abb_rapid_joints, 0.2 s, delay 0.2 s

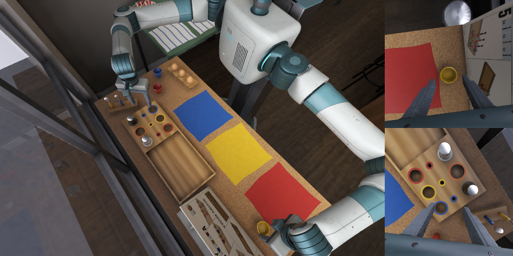R joints 86 26 -79 101 87 -99 21, 598 -86 148, 1 0 -100, 80 -60 1, 70. L joints 84 94 -86 99 -90 88 -77, 415 672 107, 0 -1 -100, 99 14 0, 66. Torso joints 663. Base. Camera 629 463 892, -22 -37 -91, -86 52 -1
T_ROB_R: MoveAbsJ [85.6,26.2,-79.0,100.7,87.0,-99.1,20.8], vmax, fine, tool0;
T_ROB_R: g_MoveTo 70.1;
T_ROB_L: MoveAbsJ [83.6,94.1,-85.6,99.2,-89.7,87.7,-76.6], vmax, fine, tool0;
T_ROB_L: g_MoveTo 66.3;
Set_torso [663.1];
Set_base [0.0,0.0,0.0];

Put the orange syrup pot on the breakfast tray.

T_ROB_R: MoveAbsJ [83.5,41.2,-77.1,112.3,88.3,-99.4,17.7], vmax, fine, tool0;
T_ROB_L: MoveAbsJ [83.6,94.0,-85.7,99.1,-89.8,87.6,-76.7], vmax, fine, tool0;
Set_base [0.1,-0.1,0.0];
